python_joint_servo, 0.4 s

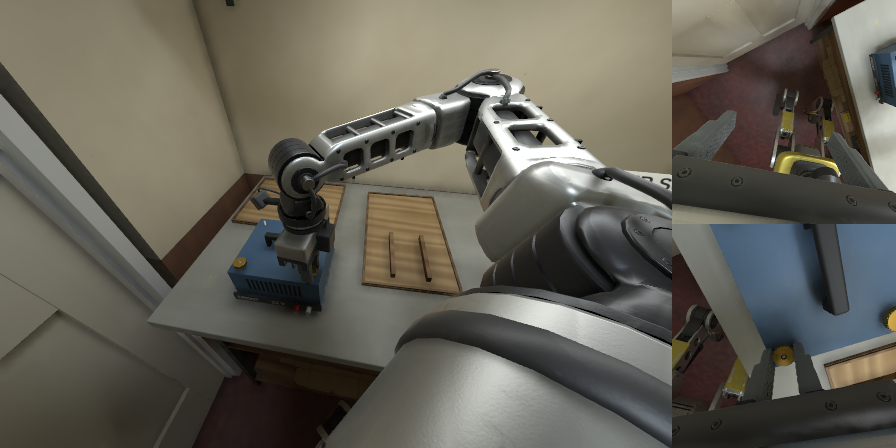R joints 101 57 -104 131 -89 82 41, 325 -196 103, -1 0 -100, 53 -85 0, 23. L joints 155 50 -111 116 -41 100 -117, 282 192 366, 0 0 -100, 0 -100 0, 110. Torso joints 350. Base. Head -42 42. Camera 102 -57 450, 55 -50 -67, -67 -74 0
right.servo_j([1.756, 1.001, -1.823, 2.291, -1.553, 1.438, 0.721])
right.gripper.move(0.023)
left.servo_j([2.703, 0.866, -1.941, 2.028, -0.715, 1.752, -2.037])
left.gripper.move(0.110)
torso.move(0.350)
base.move(0.000, 0.000, 0.000)
head.move(-0.741, 0.730)

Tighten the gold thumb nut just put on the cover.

right.servo_j([1.767, 0.996, -1.837, 2.290, -1.557, 1.431, 1.704])
right.gripper.move(0.000)
left.servo_j([2.703, 0.866, -1.941, 2.028, -0.716, 1.752, -2.038])
